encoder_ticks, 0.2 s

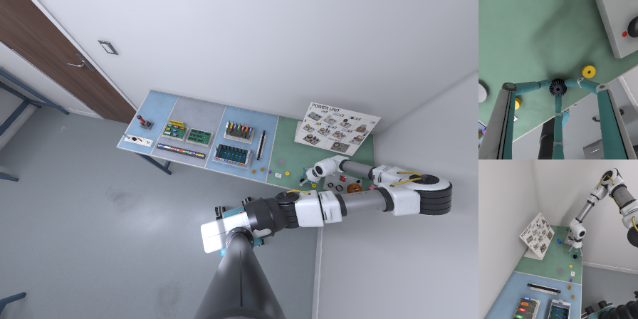R joints 28 118 -81 121 -91 36 14, 158 -507 870, 0 0 -100, -99 12 0, 32, tips 0 -23 199, 19 11 199, -19 11 199. Torso joints 427. Base. Camera 33 -28 1926, 35 -9 -93, -27 -96 -1
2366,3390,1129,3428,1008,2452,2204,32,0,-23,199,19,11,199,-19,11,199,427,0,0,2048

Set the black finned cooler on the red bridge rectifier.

2382,3425,1109,3405,1086,2450,2103,17,0,-11,196,3,1,194,-6,3,195,428,0,0,2048
